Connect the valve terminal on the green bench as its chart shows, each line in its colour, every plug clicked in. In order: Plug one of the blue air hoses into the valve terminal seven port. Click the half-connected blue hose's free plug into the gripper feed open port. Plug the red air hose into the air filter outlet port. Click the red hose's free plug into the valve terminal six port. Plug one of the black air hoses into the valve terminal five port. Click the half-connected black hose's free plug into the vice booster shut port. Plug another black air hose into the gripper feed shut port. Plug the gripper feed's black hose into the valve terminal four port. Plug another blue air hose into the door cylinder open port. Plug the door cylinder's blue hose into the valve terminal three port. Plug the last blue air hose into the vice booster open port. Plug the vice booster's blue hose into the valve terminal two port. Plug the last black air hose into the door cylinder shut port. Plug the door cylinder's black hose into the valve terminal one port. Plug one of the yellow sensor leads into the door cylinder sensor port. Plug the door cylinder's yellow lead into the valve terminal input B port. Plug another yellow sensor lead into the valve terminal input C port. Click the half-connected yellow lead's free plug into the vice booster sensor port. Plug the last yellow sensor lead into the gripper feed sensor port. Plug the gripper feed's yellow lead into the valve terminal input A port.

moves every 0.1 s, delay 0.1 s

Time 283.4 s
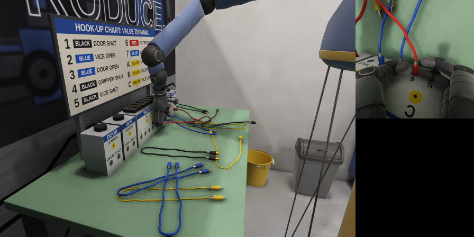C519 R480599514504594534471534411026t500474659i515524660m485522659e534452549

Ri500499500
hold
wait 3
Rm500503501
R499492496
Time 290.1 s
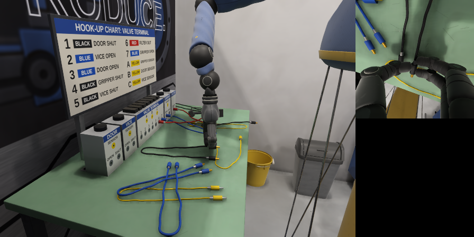C519 R533598446505599484506516599007t500482659i515512660m485512660e536457551

R501483498t500506497i500496498m500495498
hold
R501499499t500507496i500495497m500494497
hold
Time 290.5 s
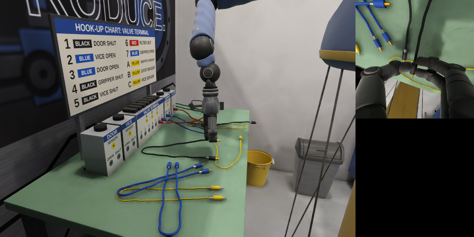C519 R533592446506599484506516599007t500483659i515512660m485512661e536452552

R500497501500501500500t500508496i500494497m500493497
R496491505500508500500
R491484511499517501500t500509495i500494497m500492496
R486479517498530501500
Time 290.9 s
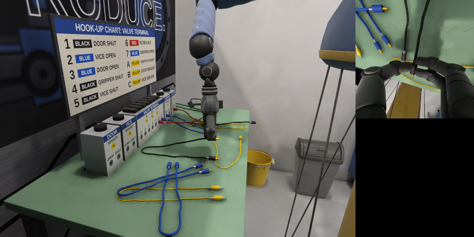C519 R531590448505599483514516598006t500483659i515511660m485512661e538452554

R483476521498540502500t500510494i500493496m500491495e531491533
R481478523498545502500e530493529
R480482522498546503500t500511494i500492496m500490495e526495524
R481487521499547503500e520499519
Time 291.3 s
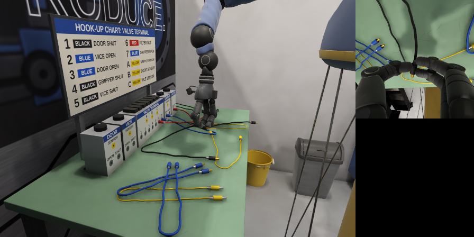C519 R523582457492598482565519574006t500483659i515511660m485512661e549448566

R481490520499547503500t500512493m500489494e512498510
R482493519500547503500t500513492i500491495e504500505
R483495518500545504500e500505499
R484496517501543504500e494508493
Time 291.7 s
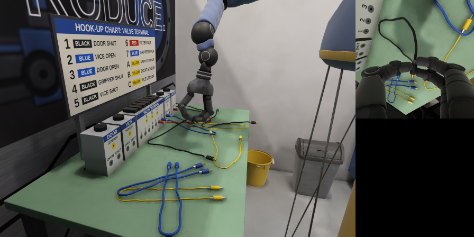C519 R515578465480597489595522524006t500483659i515511660m485512661e554447570

R484498517502542503500t500514492i500490495m500488494e486506488
R484499516502541502500e480502482
R484500516502541502500t500515491i500489494m500487493e478501479
R483500516503541502500e476501478
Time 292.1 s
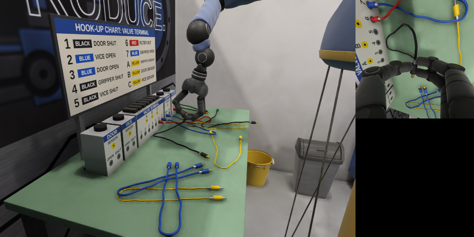C519 R507578474474596507587526458006t500483659i515511660m485513661e549449566

R482501518503542502500t500516490i500488493m500485492e476501475
R482503518504543501500e470490470
R480506520504545500500e466480464
R477509521504546500500t500517489i500487492m500484491e467478462
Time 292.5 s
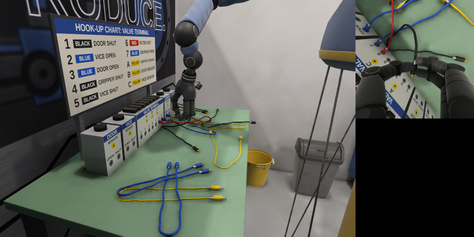C519 R501579482481596522552529420006t500483659i515511660m485513661e539448556

R477515523504545500500e476491471
R479518523503539499500t500518488i500486492e486508480
R483522522502529499500
R486523518501517500500
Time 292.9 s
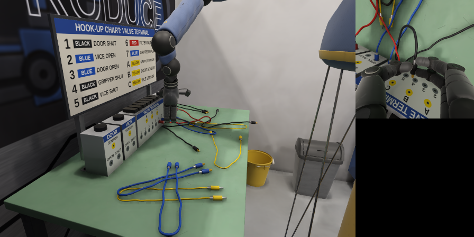C519 R490587494502594533490533406005t500484659i515511660m485513661e529444544

R488525516501507500500t500520487i500485491m500483490
R488526515
R487518511m500482490
R489508506t500521486i500484490m500481489
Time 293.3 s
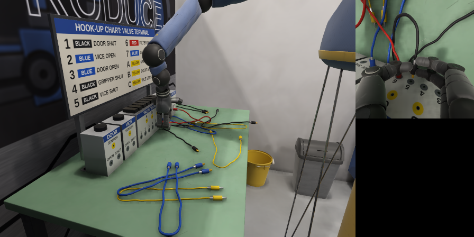C519 R485598501506594534481534408005t500484659i515511660m485513661e528451542

R493500502
R499498500500500501500
Rt500522484i500483489m500480488
hold
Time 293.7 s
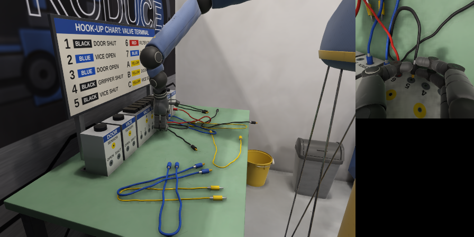C519 R482599502506594534480534408005t500484659i515511660m485513661e528452542

hold
hold
hold
hold
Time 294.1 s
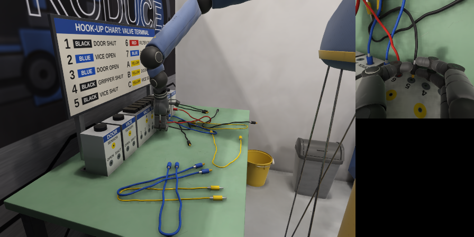C519 R482599502505594534480534408005t500484659i515511660m485513661e528452542

hold
hold
hold
hold
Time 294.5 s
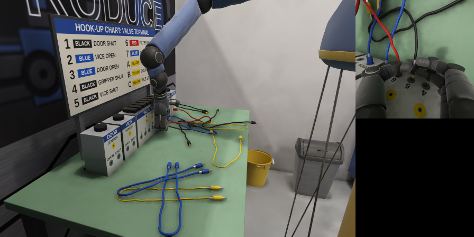C519 R482599502505594534480534408005t500484659i515511660m485513661e528452542

hold
R499496499500503500500
R497495499500506501500
R496496500500505501500
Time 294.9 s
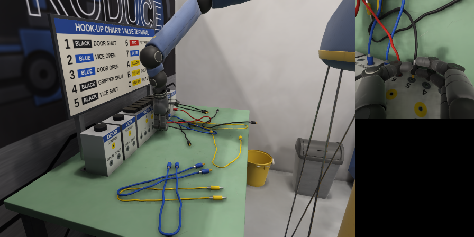C519 R481599502506594533478534409005t500484659i515511660m485513661e528452542

R498499501e498500497
R498500500
R498500500
R498499500
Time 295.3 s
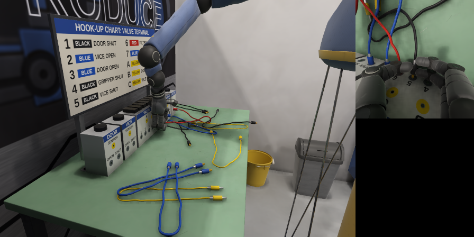C519 R480599502507594533475534409005t500484659i515511660m485513661e528452541

R498498500
R497498500
R496498501
hold
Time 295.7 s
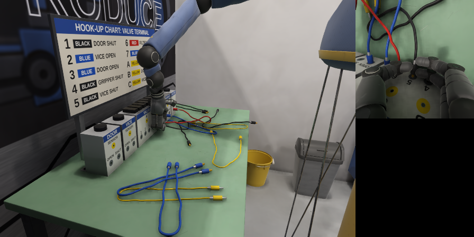C519 R479599503507594533475534409005t500484659i515511660m485513661e527452541

hold
hold
R495498501
R492497502
R492497501
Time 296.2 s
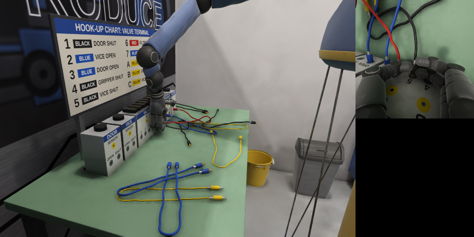C519 R478599503507594533475534409005t500484659i515511660m485513661e527452540

R491497502
R490498502
R489498502
R491497502500501499500
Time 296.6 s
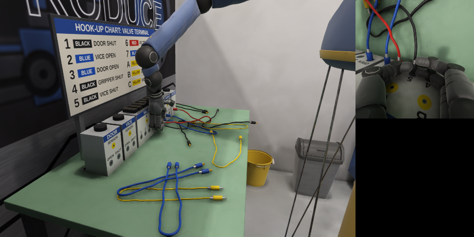C519 R477599504506594534475534409005t500484659i515511660m485513661e527453540

hold
R495498500
R499497499
R500497499
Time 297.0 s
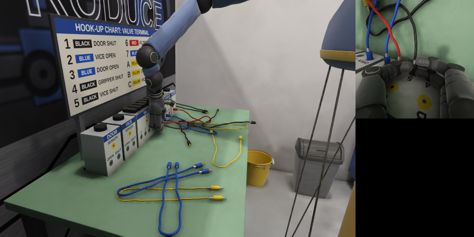C519 R477599504505594534476534409005t500484659i515511660m485513661e527453540

hold
hold
Rt500521486i500485491m500482489
Rt500509493i500496495m500493494
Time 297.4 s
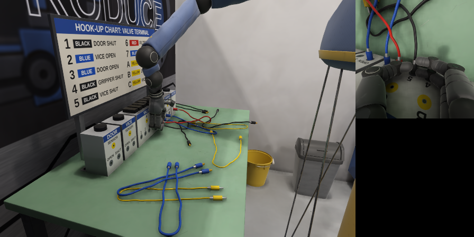C519 R477599504505594534475534409005t500484659i515510660m485513661e527452540

Rt500495500i500509499m500507498
Rt500491499i500514500m500511499
Rt500489500i500514501m500512499
Ri500508501m500511501
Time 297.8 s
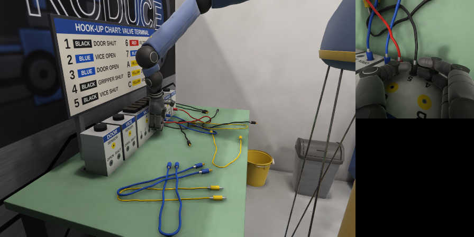C519 R477599504506594534475534409018t500478659i515520659m485519659e527452540

R499498499t500498500m500509501
hold
R499498499
hold
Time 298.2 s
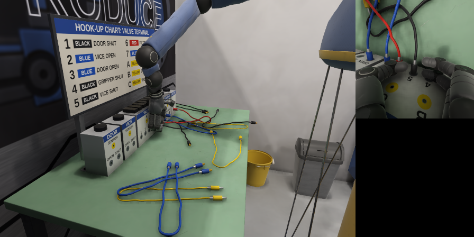C519 R477599504505594534475534409029t500474659i515525660m485528660e527452540

Rm500501500
Rm500500501
R500493497m500499501
R501484493m500498501
R504476489499498499500
R508473486499494499500m500498500e500484503
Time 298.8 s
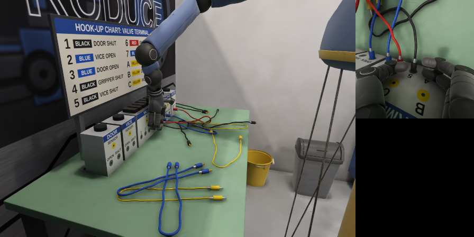C519 R477595502506594533475534409029t500474659i515525660m485527661e527451540

R516477483498484499500m500498499e505483510
R522484480496471499500e511485518
R528492480494461499500e518490525
R527496480493456498500e522493529
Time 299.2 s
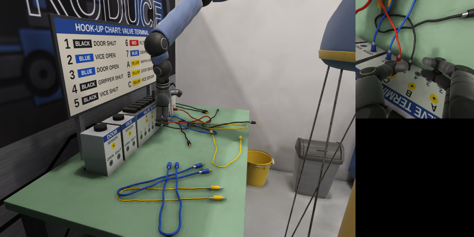C519 R482588496499595531498531405028t500474659i515525660m485525660e530444545

R527498481493454496500e523494529
R525500481493454495500e522495526
R523499481494454494500e520496524
R523499482495453494500e517495519
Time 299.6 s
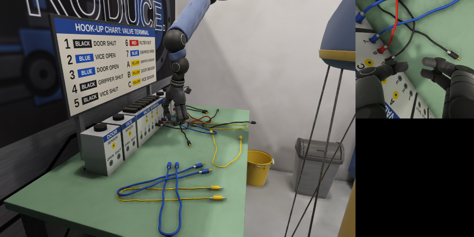C519 R494588487487598514565519427028t500474659i515525660m485525660e538440555

R524499481496453493500
R525499480497454492500e511507511
R526501479498455492500e506512505
R527504479499458492500e498509498
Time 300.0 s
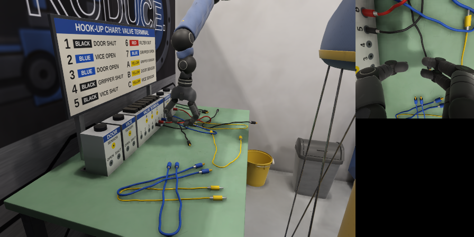C519 R504587478492600502598508484028t500474659i515525660m485525660e542440560

R523510482500466494500e496516494
R515516487501479496500e497522495
R509520493501490498500
R503518497500496499500
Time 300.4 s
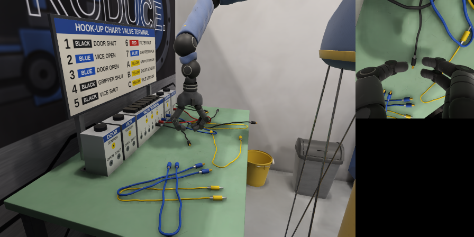C519 R512593472500600500597500526028t500474659i515525660m485525660e541446558

R502512499
R502506500
hold
hold
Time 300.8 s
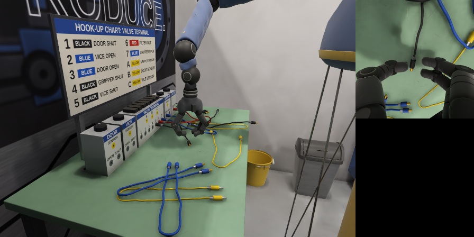C519 R512598472500600500596500528028t500474659i515525660m485525660e540450556

hold
R499505498497500500500
R498513498495500499500
R498518499495500499500
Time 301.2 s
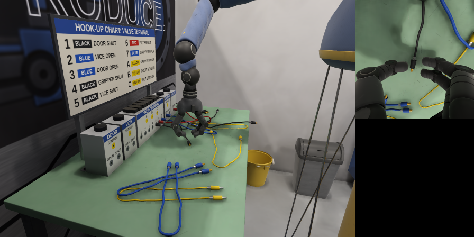C519 R512600471501600497596500528028t500474659i515525660m485525660e540451557

R499518498497500499500
R500515498
R501510498
R501505499
